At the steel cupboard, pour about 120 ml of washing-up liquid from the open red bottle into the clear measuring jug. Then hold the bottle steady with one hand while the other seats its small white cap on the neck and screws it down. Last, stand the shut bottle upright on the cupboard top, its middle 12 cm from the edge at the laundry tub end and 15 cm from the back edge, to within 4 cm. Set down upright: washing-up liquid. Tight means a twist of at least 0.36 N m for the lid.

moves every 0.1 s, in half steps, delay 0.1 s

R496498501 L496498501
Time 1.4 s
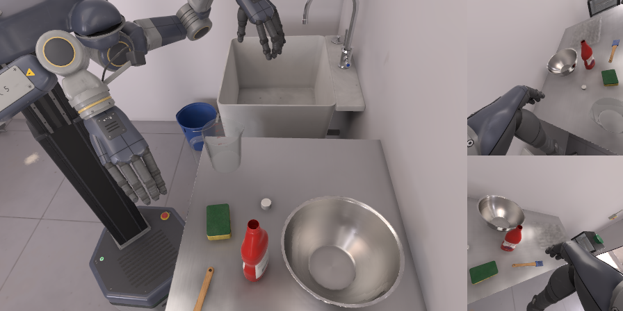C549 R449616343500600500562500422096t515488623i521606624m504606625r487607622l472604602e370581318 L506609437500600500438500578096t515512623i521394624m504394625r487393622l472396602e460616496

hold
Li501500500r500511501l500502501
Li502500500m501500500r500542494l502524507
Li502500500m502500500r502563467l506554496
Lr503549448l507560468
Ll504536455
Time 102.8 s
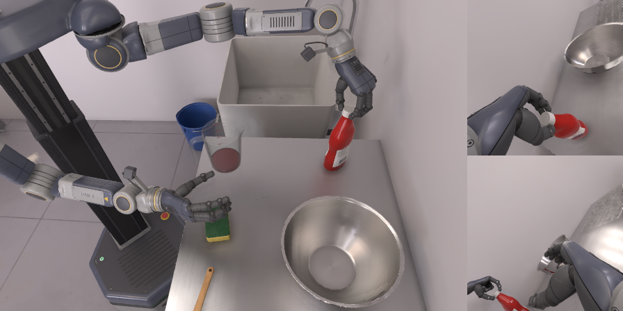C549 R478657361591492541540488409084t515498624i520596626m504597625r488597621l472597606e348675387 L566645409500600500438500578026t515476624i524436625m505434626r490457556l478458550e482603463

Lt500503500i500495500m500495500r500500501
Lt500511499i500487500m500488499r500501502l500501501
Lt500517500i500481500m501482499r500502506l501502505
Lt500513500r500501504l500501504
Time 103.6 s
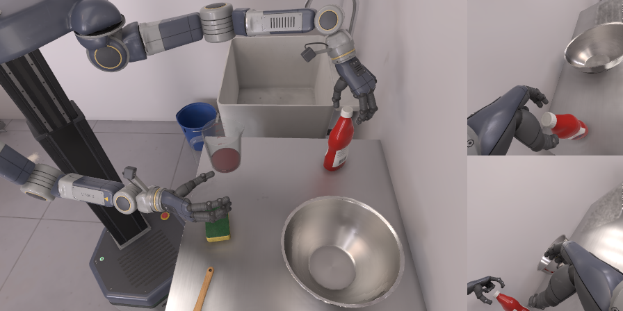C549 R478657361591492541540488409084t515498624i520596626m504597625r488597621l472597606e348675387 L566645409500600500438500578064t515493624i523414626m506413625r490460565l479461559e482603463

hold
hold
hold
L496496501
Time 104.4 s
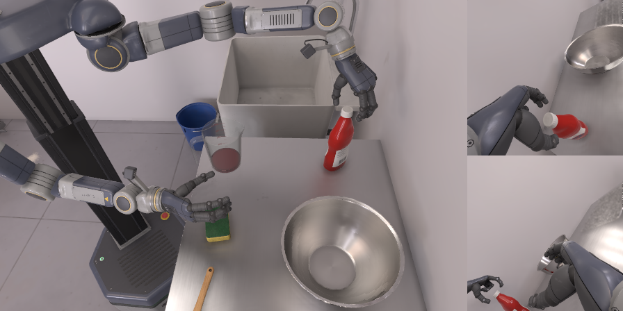C549 R478657361591492541540488409084t515498624i520596626m504597625r488597621l472597606e348675387 L564640410500600500438500578064t515493624i523414626m506413625r490460566l479461560e481601464

L454452508
L436452513e474476560
L424458517
L421464517
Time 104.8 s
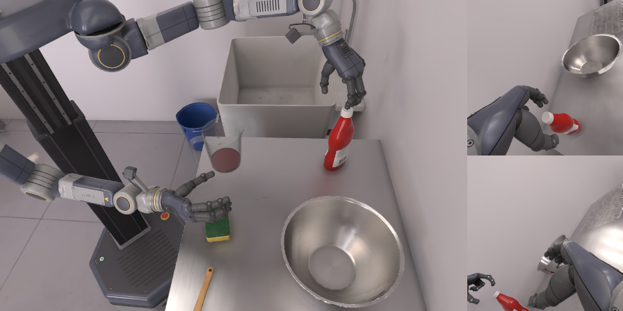C549 R478657361591492542540488409084t515498624i520596626m504597625r488597621l472597606e348675387 L551630412501600500438501578064t515493624i523414626m506413625r490460566l479461560e475596477

L439474511
L463482507
L482490503
hold
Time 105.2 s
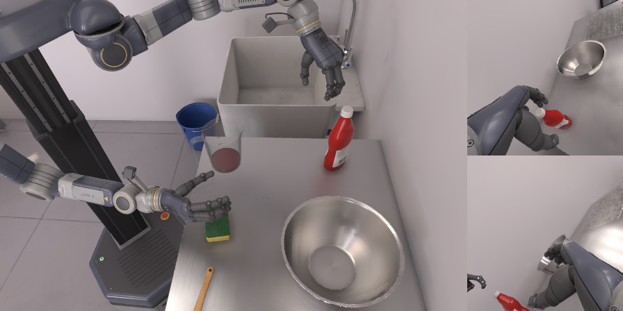C549 R478657361591492541540488409084t515498624i520596626m504597625r488597621l472597606e348675387 L544627414501600500438501578064t515493624i523414626m506413625r490460566l479461560e471595483

hold
hold
L496498501
hold
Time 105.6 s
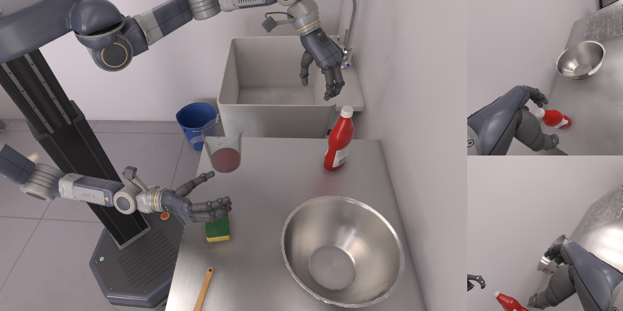C549 R478657361591492541540488409084t515498624i520596626m504597625r488597621l472597606e348675387 L544627414500600500438500578064t515493624i523414626m506413625r490460566l479461560e471595483

hold
hold
hold
hold
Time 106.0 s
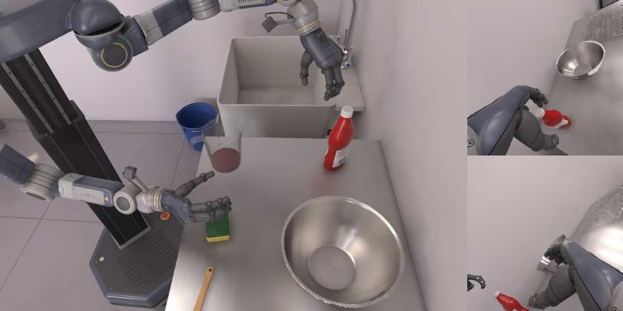C549 R478657361591492541540488409084t515498624i520596626m504597625r488597621l472597606e348675387 L544627414500600500438500578064t515493624i523414626m506413625r490460566l479461560e471595483

hold
hold
hold
hold
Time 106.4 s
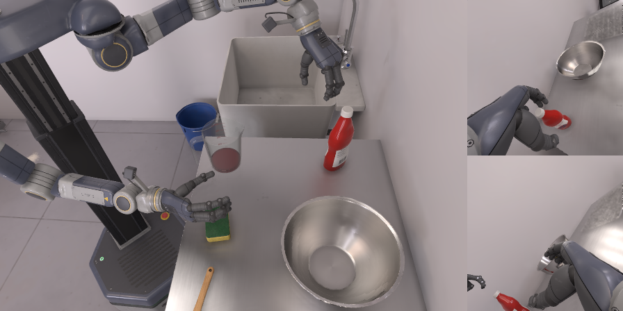C549 R478657361591492541540488409084t515498624i520596626m504597625r488597621l472597606e348675387 L544627414500600500438500578064t515493624i523414626m506413625r490460566l479461560e471595483

hold
hold
hold
hold
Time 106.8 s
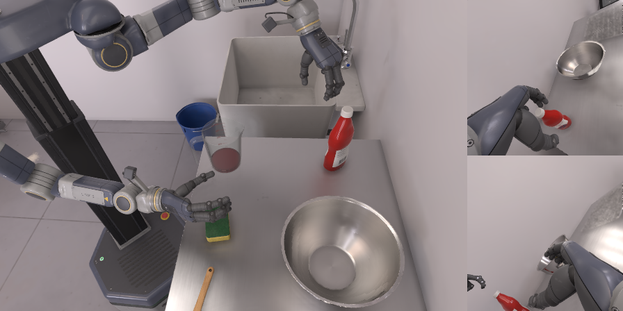C549 R478657361591492541540488409084t515498624i520596626m504597625r488597621l472597606e348675387 L544627414500600500438500578064t515493624i523414626m506413625r490460566l479461560e471595483

done
